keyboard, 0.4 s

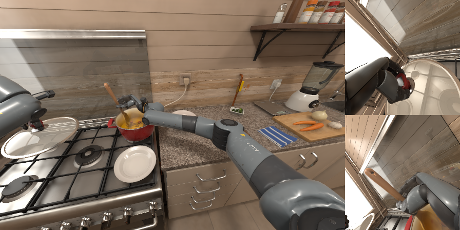R -298 308 565, -96 17 -20, -24 -25 94, 15, tips 17 31 123, 25 62 124, 6 61 124, -14 60 121. L -567 304 375, -11 99 6, 85 12 -51, 28, tips 17 -22 123, 26 -69 124, 6 -63 123, -14 -62 121. Base. Head -15 34. Camera 520, 0 56 83, 100 0 0

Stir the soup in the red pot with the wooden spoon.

R> a1 f5 w2 x15 L> x15
